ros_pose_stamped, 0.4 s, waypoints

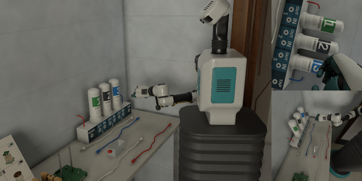R 383 -475 1037, 26 -86 -44, 96 23 12, 8, tips 17 30 106, 18 63 107, 6 43 74, -10 40 66, -21 39 60. Base. Camera 225 1166 1646, 10 -94 -33, -99 -9 -4
pose: {position: {x: 0.3830, y: -0.4751, z: 1.0373}, orientation: {x: 0.549, y: 0.648, z: -0.285, w: 0.444}}
gripper: {position: 0.0083}
thumb: {thumb_x: 0.0172, thumb_y: 0.0301, thumb_z: 0.1065}
index: {index_x: 0.0180, index_y: 0.0635, index_z: 0.1075}
middle: {middle_x: 0.0057, middle_y: 0.0433, middle_z: 0.0740}
ring: {ring_x: -0.0097, ring_y: 0.0402, ring_z: 0.0662}
little: {little_x: -0.0209, little_y: 0.0395, little_z: 0.0599}
base: {forward: 0.0000, left: 0.0000, turn_left: 0.000}

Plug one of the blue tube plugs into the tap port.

pose: {position: {x: 0.3143, y: -0.5137, z: 0.9725}, orientation: {x: 0.715, y: 0.568, z: -0.299, w: 0.276}}
gripper: {position: 0.0081}
thumb: {thumb_x: 0.0172, thumb_y: 0.0300, thumb_z: 0.1065}
index: {index_x: 0.0179, index_y: 0.0635, index_z: 0.1074}
middle: {middle_x: 0.0056, middle_y: 0.0433, middle_z: 0.0741}
ring: {ring_x: -0.0098, ring_y: 0.0402, ring_z: 0.0654}
little: {little_x: -0.0206, little_y: 0.0395, little_z: 0.0600}
base: {forward: -0.0001, left: 0.0001, turn_left: 0.000}
